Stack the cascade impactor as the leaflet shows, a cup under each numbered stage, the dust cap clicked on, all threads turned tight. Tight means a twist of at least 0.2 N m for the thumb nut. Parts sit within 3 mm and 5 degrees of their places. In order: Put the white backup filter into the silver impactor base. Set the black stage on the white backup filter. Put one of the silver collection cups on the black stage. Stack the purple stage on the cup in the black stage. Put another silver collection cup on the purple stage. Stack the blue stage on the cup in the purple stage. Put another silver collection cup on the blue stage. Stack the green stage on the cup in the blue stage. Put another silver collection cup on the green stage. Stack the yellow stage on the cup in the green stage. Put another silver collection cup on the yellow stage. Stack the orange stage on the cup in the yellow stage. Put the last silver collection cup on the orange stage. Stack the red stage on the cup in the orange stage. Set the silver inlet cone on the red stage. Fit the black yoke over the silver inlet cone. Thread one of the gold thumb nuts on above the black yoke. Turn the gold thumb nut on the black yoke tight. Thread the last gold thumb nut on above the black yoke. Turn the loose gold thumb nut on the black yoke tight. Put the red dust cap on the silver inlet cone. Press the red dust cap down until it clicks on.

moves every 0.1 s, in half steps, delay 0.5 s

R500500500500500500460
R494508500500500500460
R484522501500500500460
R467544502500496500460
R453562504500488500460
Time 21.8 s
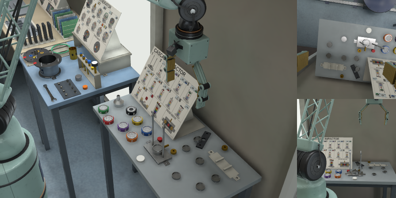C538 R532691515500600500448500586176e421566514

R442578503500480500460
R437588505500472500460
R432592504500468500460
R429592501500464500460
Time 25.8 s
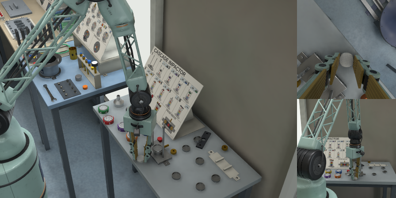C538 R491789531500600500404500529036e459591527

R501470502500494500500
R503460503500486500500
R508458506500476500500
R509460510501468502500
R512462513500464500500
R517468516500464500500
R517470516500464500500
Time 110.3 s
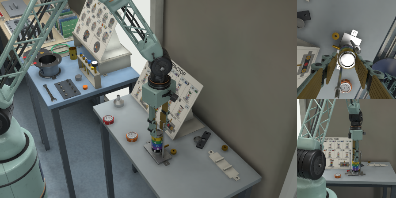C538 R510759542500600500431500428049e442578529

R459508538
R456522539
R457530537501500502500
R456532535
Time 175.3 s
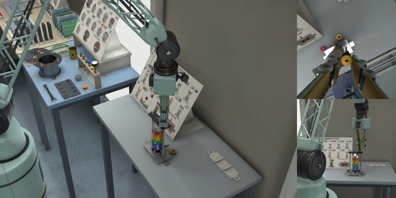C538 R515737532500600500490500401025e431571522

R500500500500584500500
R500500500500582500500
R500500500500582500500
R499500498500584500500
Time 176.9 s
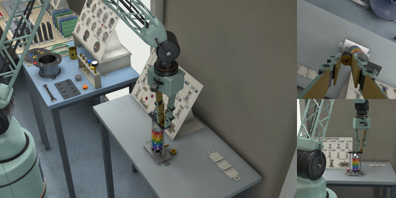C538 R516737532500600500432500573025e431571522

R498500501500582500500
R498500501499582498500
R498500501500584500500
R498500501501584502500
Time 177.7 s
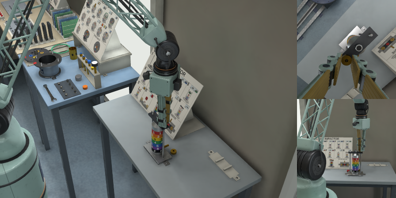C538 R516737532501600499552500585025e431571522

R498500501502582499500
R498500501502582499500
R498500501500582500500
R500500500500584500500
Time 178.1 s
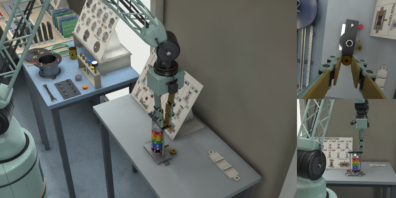C538 R516737532500600499592500540025e431571522

R500500500500584500500
R500500500502582499500
R500500500500582500500
R500500500500582500500
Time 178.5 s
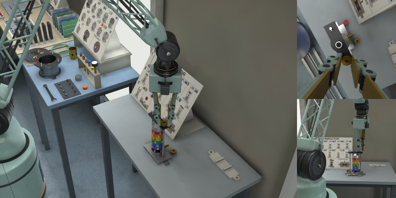C538 R516737532500600500599500488025e431571522

R500500500500572500500
R500500500500556500510
R500500500500534500507
hold
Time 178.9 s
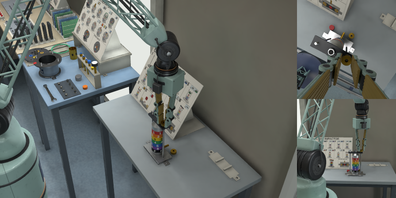C538 R516737532500600500574500433025e431571522

hold
hold
R500500500500500500500
hold
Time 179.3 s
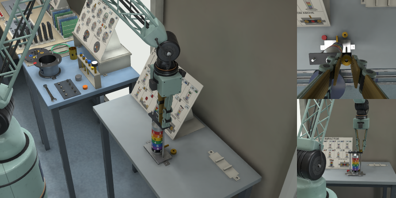C538 R516737532500600500535500406025e431571522

hold
R500500500500484500500
R500500500500464500500
R500500500500442500500
R500500500500426500500
R500500500500418500500
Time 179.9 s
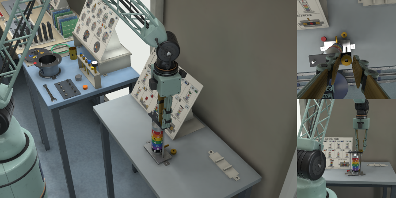C538 R516737532500600500532500405032e431571522

R500500500500416500500
R500500500500416500500
R500500500500418500500
R500500500500418500500
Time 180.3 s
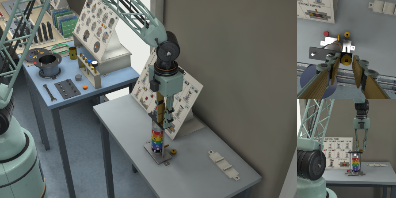C538 R516737532500600500560500420032e431571522

R500500500500418500500
R500500500500416500500
R500500500500418500500
R500500500500418500500
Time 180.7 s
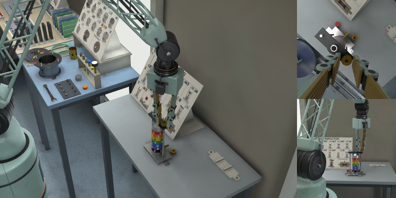C538 R516737532500600500597500476032e431571522

R500500500500418500500
R500500500501416502500
R500500500500416500500
R500500500500418500500
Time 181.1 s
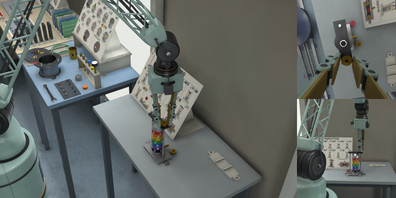C538 R516737532500600500596500529032e431571522

R500500500500418500500
R502500499500418500500
R500500500500418500500
R498498501500418500500
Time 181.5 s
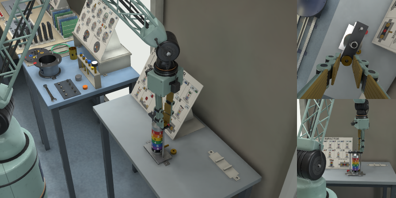C538 R516737532500600500562500579032e431571522

R500500500500416500500
R500502500500418500500
R500500500500418500500
R500500500500416500500
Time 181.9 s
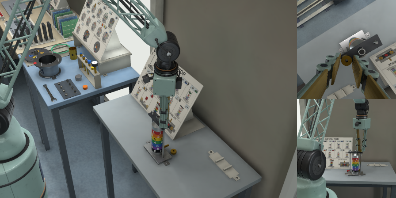C538 R516738532500600500505500600032e431571522

R500500500500418500500
R500500500500418500500
R500500500500418500500
R500500500500418500500
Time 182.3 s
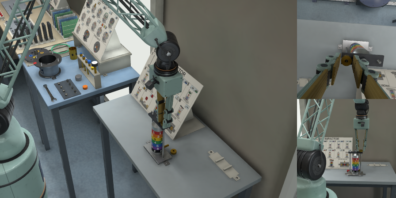C538 R515738532500600500447500585032e431571522

R500500500500418500500
R500500500500416500500
R500500500500416500500
R500500500500418500500
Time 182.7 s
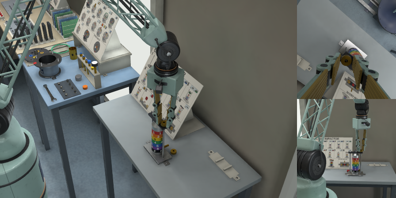C538 R515737532500600500405500532032e431571522

R500500500500418500500
R500500500500416500500
R500500500500418500500
R500500500500418500500
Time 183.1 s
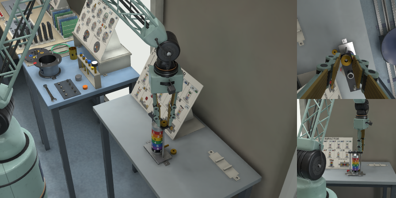C538 R516738532500600500404500472032e431571522

R500500500500418500500
R500500500500428500500
R500500500500444500483
R500500500500466500500
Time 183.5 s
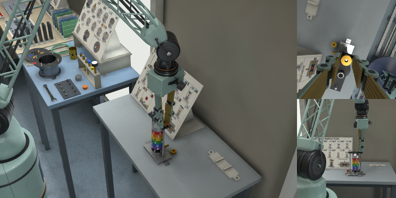C538 R516738532500600500437500422032e431571522

hold
hold
hold
hold
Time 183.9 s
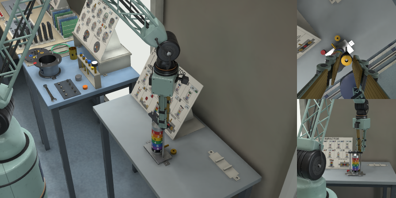C538 R515737532500600500481500402032e431571522

hold
hold
R500500500500516500500
R500500500500536500500
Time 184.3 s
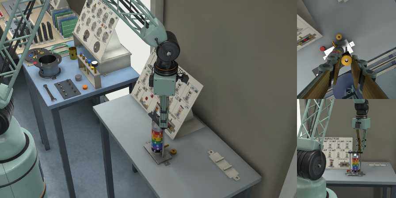C538 R516738532500600500491500400025e431571522

R500500500500558500500
R500500500500574500500
R500500500500580500500
R500500500500582500500
R500500500500584500500
R500500500500584500500
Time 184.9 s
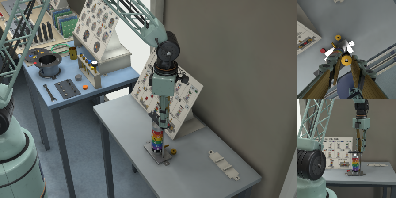C538 R516738532500600500473500404025e431571522

R500500500500582500500
R500500500500582500500
R500500500500582500500
R499500498500584500500
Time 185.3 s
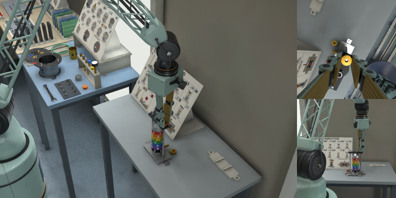C538 R516738532500600500429500429025e431571522

R499500498500584500500
R500500500500582500500
R498500501500582500500
R498500501500582500500
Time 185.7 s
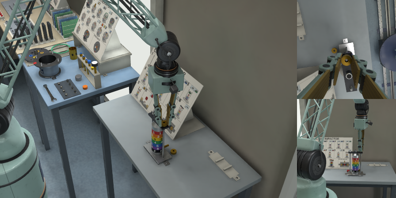C538 R516738532500600500401500483025e431571522

R497500499500584500500
R497500499498584501500
R498500501498582501500
R498500501498582501500
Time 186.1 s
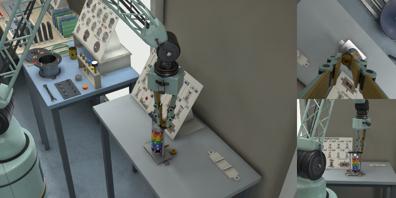C538 R516738532500600500410500543025e431571522

R498500501500584500500
R498500501500584500500
R498500501500584500500
R498500501500582500500
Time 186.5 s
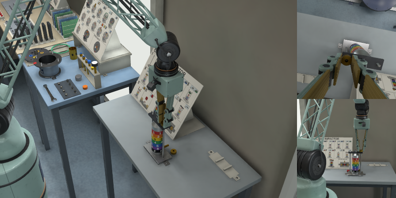C538 R516738532500600500450500587025e431571522

R498500501500582500500
R498500501500582500500
R498500501500584500500
R498500501500582500500
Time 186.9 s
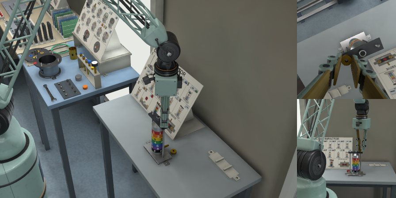C538 R516738532500600500509500600025e431571522

R498500501500582500500
R498500501500582500500
R498500501500584500500
R499500503500584500500
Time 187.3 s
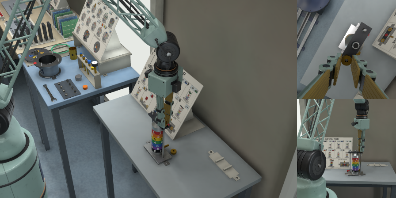C538 R516738532500600500565500576025e431571522

R499500503500582500500
R500500500500582500500
R500500500502582499500
R500500500502582499500
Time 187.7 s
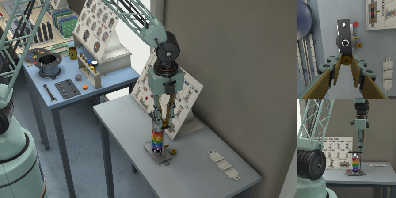C538 R516738532500600500597500526025e431571522

R501500502500582500500
R501500502500582500500
R501500502500572500500
R500500500502556499510
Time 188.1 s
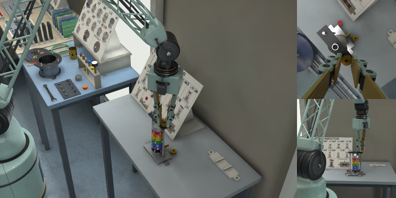C538 R516738532500600499594500465025e431571522

R500500500500534500506
R500500500500514500500
hold
hold
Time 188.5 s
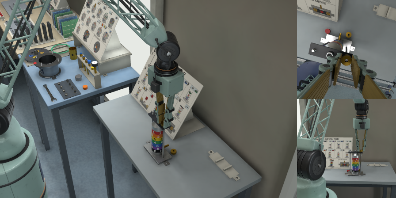C538 R516738532500600499557500418025e431571522

hold
hold
hold
R500500500500484500500
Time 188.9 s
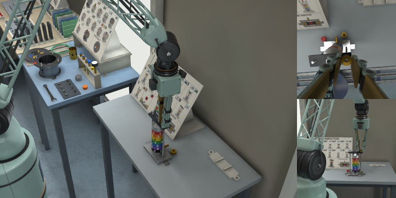C538 R516738532500600500532500405025e431571522

R500500500500464500500
R500500500500442500500
R500500500500426500500
R500500500500418500500
R500500500500416500500
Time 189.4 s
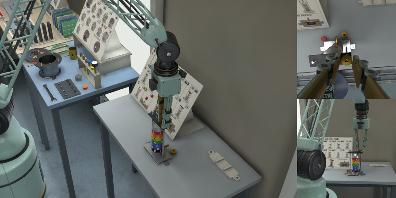C538 R516738532500600500533500406032e431571522

R500500500500416500500
R500500500500418500500
R500500500500418500500
R500500500500418500500
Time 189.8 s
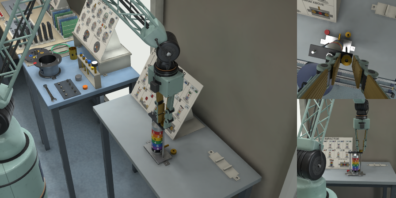C538 R516738532500600500566500425032e431571522

R500500500500416500500
R500500500501416502500
R500500500501418502500
R500500500500418500500
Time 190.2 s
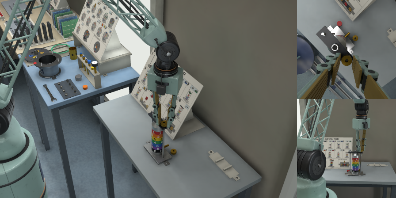C538 R515738532500600500597500476032e431571522

R500500500500418500500
R500500500500418500500
R502500499500416500500
R500500500500416500500
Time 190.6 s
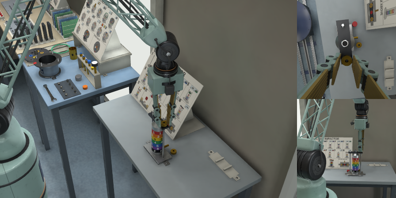C538 R515738532500600500593500537032e431571522

R500500500500418500500
R500500500500418500500
R500498500500418500500
R500500500500418500500
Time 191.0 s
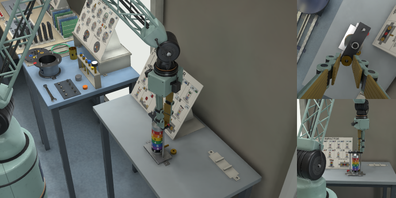C538 R516738532500600500549500587032e431571522

R500502500500418500500
R500500500500416500500
R500498500500416500500
R500500500500418500500
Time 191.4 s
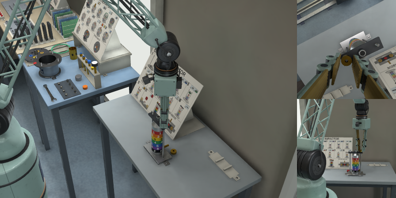C538 R516738532500600500498500600032e431571522

R500500500500418500500
R500500500500418500500
R500500500500418500500
R500500500500418500500
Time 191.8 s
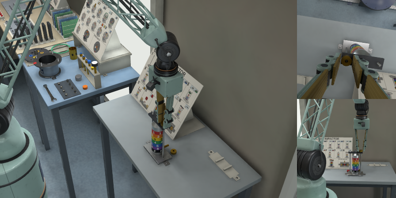C538 R516738532500600500441500581032e431571522

R500500500500416500500
R500500500500418500500
R500500500500418500500
R500500500500418500500
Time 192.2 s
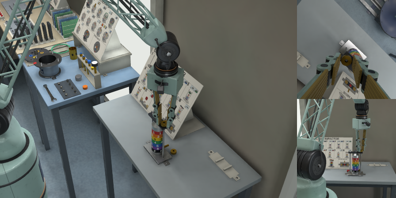C538 R516738532500600500403500525032e431571522

R500500500500416500500
R500500500500416500500
R500500500500418500500
R500500500500418500500
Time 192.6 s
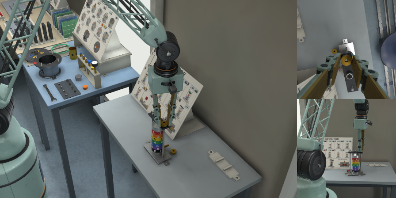C538 R516738532500600500406500465032e431571522

R500500500500428500500
R500500500500446500483
R500500500500468500500
R500500500500486500500
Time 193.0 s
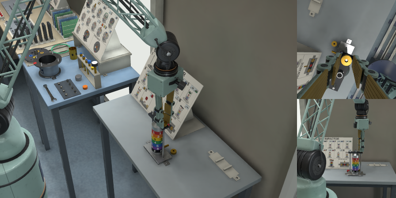C538 R516738532500600500438500422032e431571522

hold
hold
hold
R500500500500518500500
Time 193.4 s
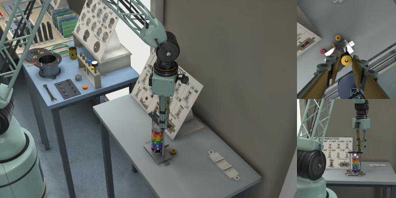C538 R516738532500600500484500401032e431571522

R500500500500536500500
R500500500500558500500
R500500500500574500500
R500500500500582500500
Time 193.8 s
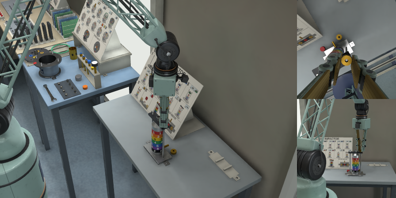C538 R516738532500600500491500400025e431571522

R500500500500582500500
R500500500500582500500
R500500500500582500500
R500500500500584500500
